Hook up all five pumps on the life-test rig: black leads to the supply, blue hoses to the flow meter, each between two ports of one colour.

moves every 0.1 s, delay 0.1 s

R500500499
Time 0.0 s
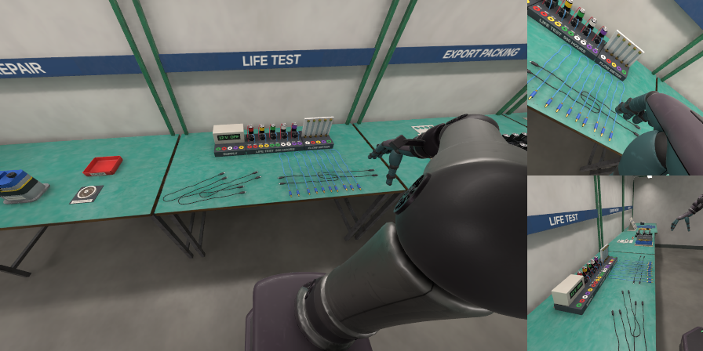C548 R595603350500600500498500600096t515488623i521606624m504606625r487607622l472604602e537531263

Rm500498500
Ri498500500m500481499r500489501l500498501
Ri496500500m500456485r500458494l502476507
Ri495500500m502444462r502436467l506446496
Rm502457456r503448447l507438468
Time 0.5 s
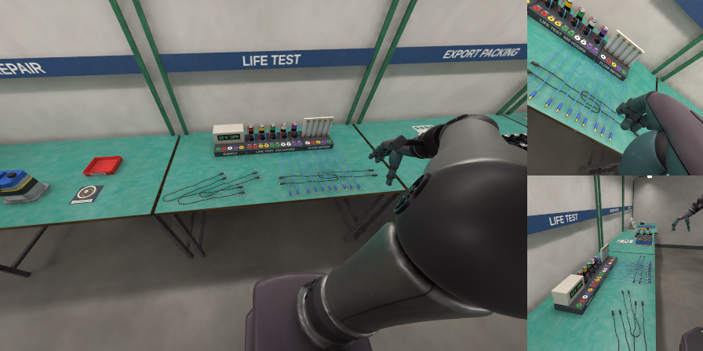C548 R595603350500600500498500600087t515488623i518605624m504574618r487579621l473591608e537531263

Ri498500500m502481468r502476454l504461454
Rm501495486r501496475l502487462
Rm500499493r500500493l500501484
Rt500501500i499499500m500500495r500500496l501500495
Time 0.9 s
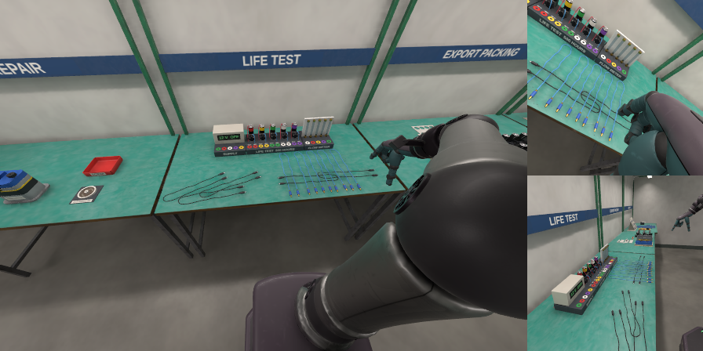C548 R595603350500600500498500600072t515488623i516605624m506543579r490540569l478539563e537531263

R500498500t500511501i499489501l501500497
R500497500t500512501r500500499
R500497499t500514499i500485496l500500499
R500498499t500512494i500487489
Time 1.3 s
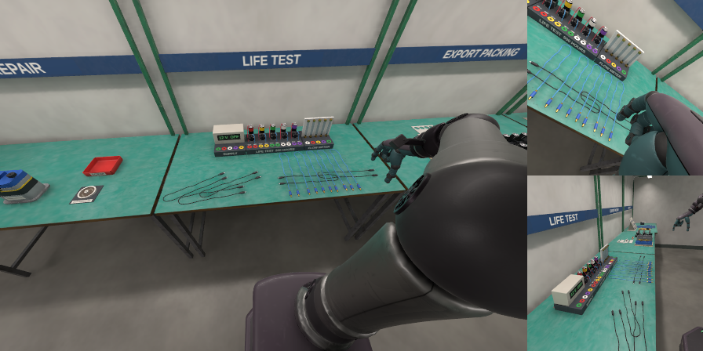C548 R595603350500600500498500600056t515498624i515595625m506544574r490540566l479539560e537531263

Rt500513486i501486483
Rt500511484i501489486
Rt501511488i502490493
Rt501512494i501490499
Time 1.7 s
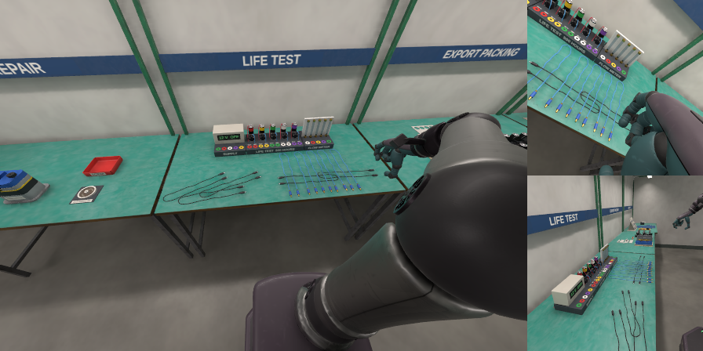C548 R595602350500600500498500600031t516514610i516577608m506544574r490540566l479539560e537531263

Rt501510498i501490500
Rt501509499i500495500 B503504501
Rt500501500i500498499 B509512502
Rt500503498i501493497m500500498r500501498l500501498 B517521503
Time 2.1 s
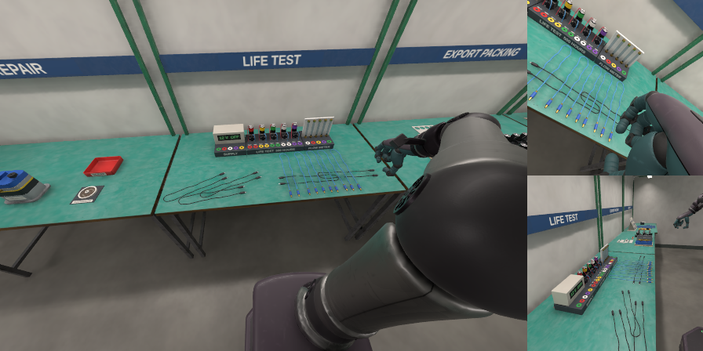C548 R594602350500600500498500600015t517526606i517567608m506544574r490540566l479539560e537531263

Rt501500500i500498500m501500500r500501500l501500500 B524529505
Rt501503500m500500501 B529536506
Rt501505499i501496499m500500499r500499500l501500500 B533542507
Rt500501500i500501500m500500501r500499500l500500501 B536546507
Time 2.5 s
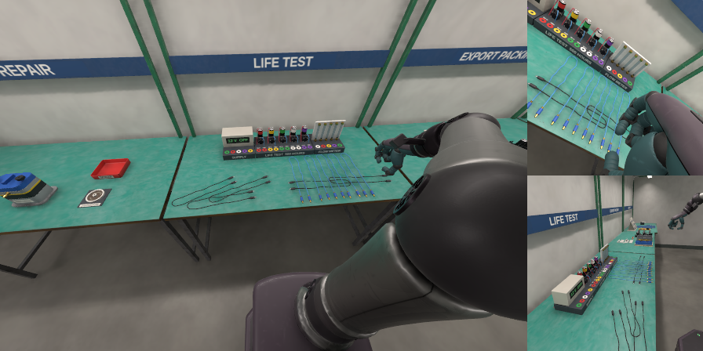C548 R594602350500600500498500600012t518528606i518565608m506543574r490541566l479539560e539531261

Rl499500500 B539549508
Rm500500501l500500501 B541552509
B541553509
Rl501500500 B541552508
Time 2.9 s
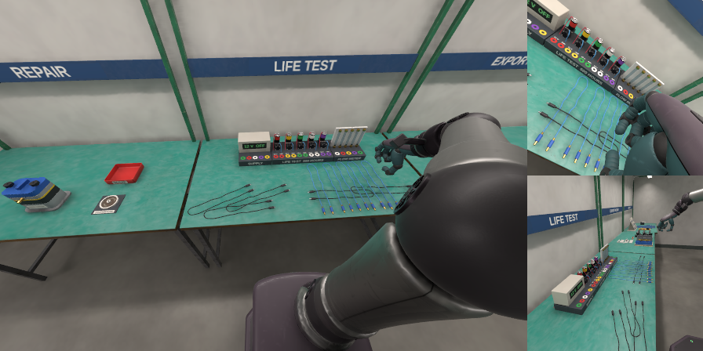C548 R595603350500600500498500600011t517528606i518565607m506543574r490540566l478539560e540531260

B539549508
B536545508
B532541507
B528535505
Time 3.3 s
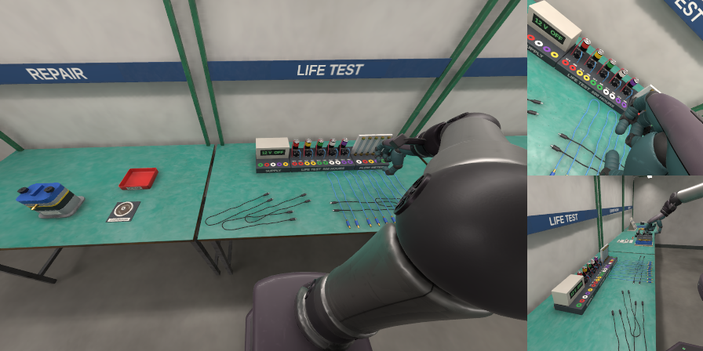C548 R595602350500600500498500600011t517528606i518565607m506543574r490540566l479539560e540531261

B523528504
B516520504
B509512503
hold
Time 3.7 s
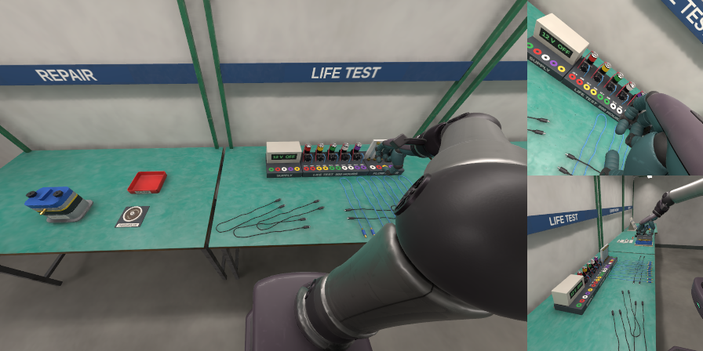C548 R595602349500600500498500600011t517528606i518565607m506543574r490540566l479539560e538531261

hold
hold
hold
hold
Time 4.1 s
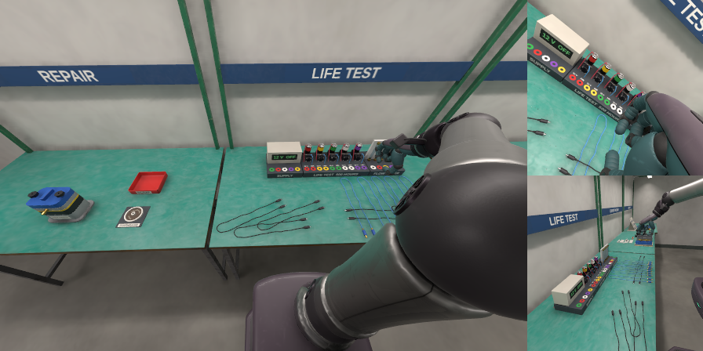C548 R595602350500600500498500600011t517528606i518565607m506543574r490540566l479539560e537531263

hold
hold
hold
R499501500500499500500
R497504502498496499500
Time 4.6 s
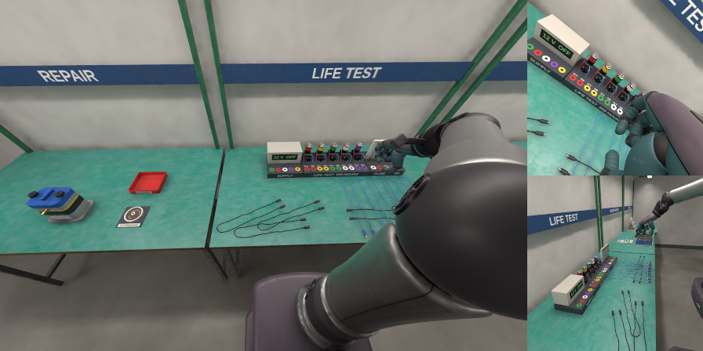C548 R595602350500600500498500600011t517528606i518565607m506543574r490540566l479539560e537531263

R493510505495491497500
R488516508492485496500
R482523511489478494500
R477530514486472493500
